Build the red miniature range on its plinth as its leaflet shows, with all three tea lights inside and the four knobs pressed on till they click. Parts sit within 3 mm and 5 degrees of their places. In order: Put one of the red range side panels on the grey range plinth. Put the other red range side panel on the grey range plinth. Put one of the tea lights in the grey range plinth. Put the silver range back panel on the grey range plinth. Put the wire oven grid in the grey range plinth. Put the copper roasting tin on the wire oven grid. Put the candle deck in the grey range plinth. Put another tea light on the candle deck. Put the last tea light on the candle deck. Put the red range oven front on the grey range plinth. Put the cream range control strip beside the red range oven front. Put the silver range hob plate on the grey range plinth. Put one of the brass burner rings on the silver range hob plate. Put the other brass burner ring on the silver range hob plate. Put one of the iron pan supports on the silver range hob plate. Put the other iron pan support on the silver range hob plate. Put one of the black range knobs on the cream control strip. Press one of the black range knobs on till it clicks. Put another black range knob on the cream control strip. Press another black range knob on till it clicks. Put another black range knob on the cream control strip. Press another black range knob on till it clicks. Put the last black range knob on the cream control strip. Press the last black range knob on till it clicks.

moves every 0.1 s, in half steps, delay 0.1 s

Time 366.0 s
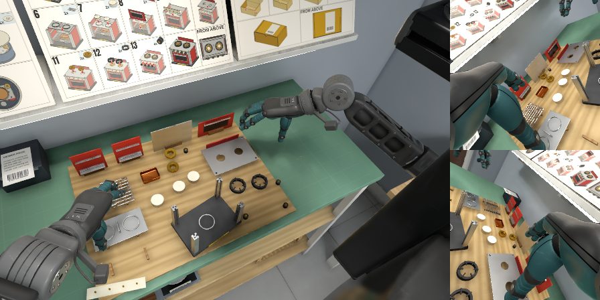C552 R540649384474597503404474512096t515488623i521606624m504606625r487607622e648638338 L453649316503597526488526404096t515512623i523394624m506394625r489456592e432587195

Lr501504475
Lr500500491
Lr500499496
hold
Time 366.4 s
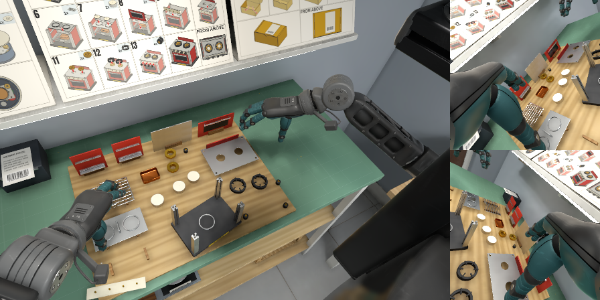C552 R540649384474597503404474512096t515488623i521606624m504606625r487607622e648638338 L453649316503597526488526404096t515512623i523394624m506394625r490459567e432587195

Ri501500500r500492501 Lr500500499
Ri502500500m501500500r500462496
Ri502500500m502500500r502438471
Rr502449450
Rr503476456
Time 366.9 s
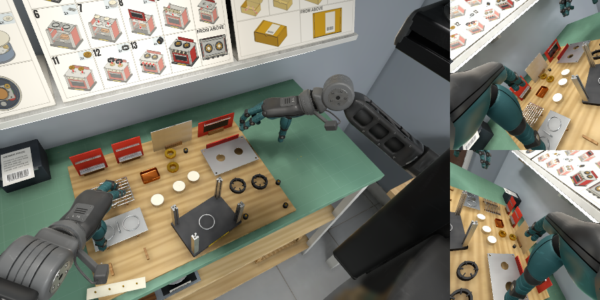C552 R540649384474597503404474512096t515488623i523605624m506606625r489544592e648638338 L453649316503597526488526404096t515512623i523394624m506394625r490460566e432587195

Rr501496475
hold
Rr500501496
E500508
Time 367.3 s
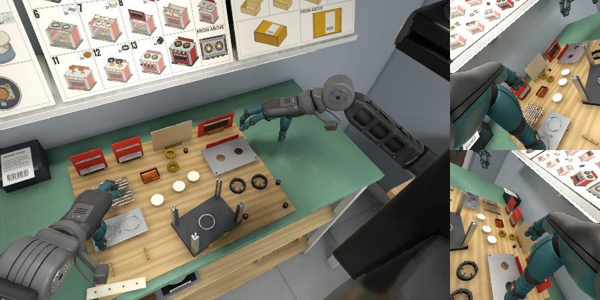C552 R540649384474597503404474512096t515488623i523606624m506606625r490540567e648638338 L453649316503597526488526404096t515512623i523394624m506394625r490460566e432587195

E499532
E497565
E495598
E493619
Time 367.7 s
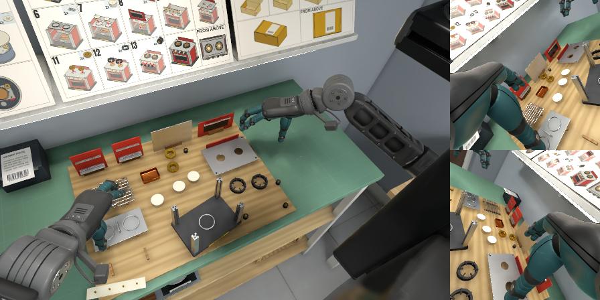C552 R540649384474597503404474512096t515488623i523606624m506606625r490540566e648638338 L453649316503597526488526404096t515512623i523394624m506394625r490460566e432587195

E493623
E494608
E496577
hold
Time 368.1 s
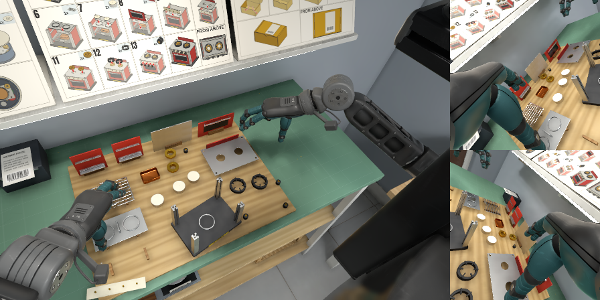C552 R540649384474597503404474512096t515488623i523606624m506606625r490540566e648638338 L453649316503597526488526404096t515512623i523394624m506394625r490460566e432587195

hold
hold
hold
hold
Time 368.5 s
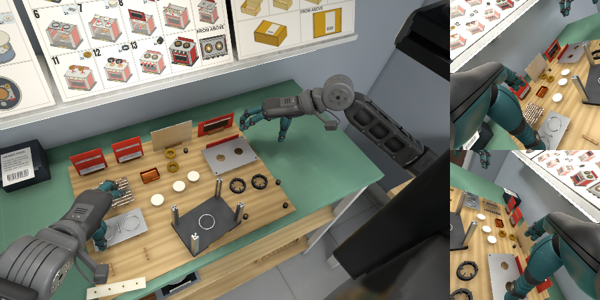C552 R540649384474597503404474512096t515488623i523606624m506606625r490540566e648638338 L453649316503597526488526404096t515512623i523394624m506394625r490460566e432587195

hold
L498500503t500499500i500501500m500501500
L491506516498494499500t500488501i500515501m500512500
L482512534496488499500
L470518558494482498500t500487501i501512500m500512500
L459522574493478500500t500489500i501511500m500512500
